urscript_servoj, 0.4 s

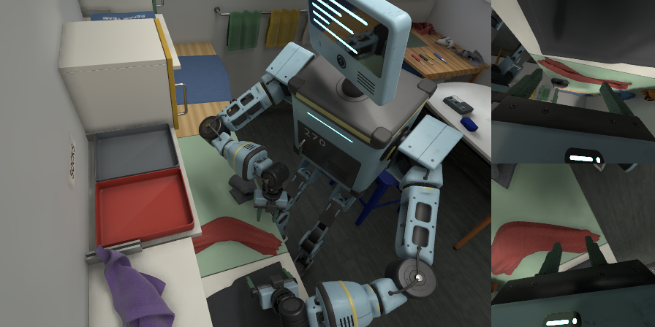R joints 78 21 -82 120 51 -93 48, 349 -12 84, 12 13 -98, -70 71 1, 45. L joints 87 34 -83 68 123 -76 -97, 502 134 79, -36 -66 -67, 88 -48 0, 110. Torso joints 443. Base. Camera 854 272 1012, -51 -42 -75, -72 69 10
servoj([1.3528, 0.3725, -1.4393, 2.0961, 0.8955, -1.6282, 0.8401]) # right
rq_move(150) # right
servoj([1.5120, 0.5971, -1.4472, 1.1852, 2.1448, -1.3198, -1.6990]) # left
rq_move(0) # left
set_torso([0.443])
set_base([0.000, 0.000, 0.0000])

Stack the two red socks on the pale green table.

servoj([1.3443, 0.1974, -1.4232, 1.8757, 0.9241, -1.7002, 1.0217]) # right
rq_move(173) # right
servoj([1.5129, 0.5979, -1.4467, 1.1866, 2.1452, -1.3199, -1.6981]) # left
